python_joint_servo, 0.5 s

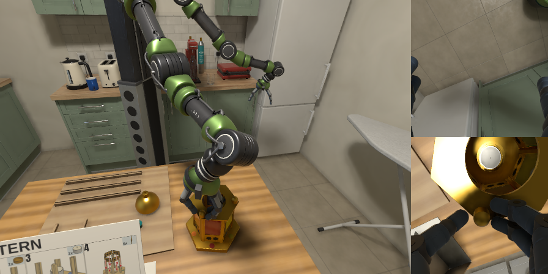R joints 41 46 37 -31 -109 -52, 488 -642 1021, 0 0 -100, 99 13 0, 24, tips 0 -21 146, 12 20 147, -12 20 147. L joints 18 37 41 -13 -116 -19, 568 399 953, 0 0 -100, -100 0 0, 126, tips 0 75 145, 12 -74 147, -12 -74 147. Torso joints 821. Base. Camera 601 -964 1484, -26 80 -54, 95 31 1
right.servo_j([0.714, 0.798, 0.642, -0.533, -1.900, -0.906])
right.gripper.move(0.024)
right.move_thumb(0.000, -0.021, 0.146)
right.move_index(0.012, 0.020, 0.147)
right.move_middle(-0.012, 0.020, 0.147)
left.servo_j([0.311, 0.649, 0.710, -0.221, -2.020, -0.339])
left.gripper.move(0.126)
left.move_thumb(0.000, 0.075, 0.145)
left.move_index(0.012, -0.074, 0.147)
left.move_middle(-0.012, -0.074, 0.147)
torso.move(0.821)
base.move(0.000, 0.000, 0.000)

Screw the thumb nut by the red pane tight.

right.servo_j([0.701, 0.721, 0.783, -0.626, -1.826, -1.132])
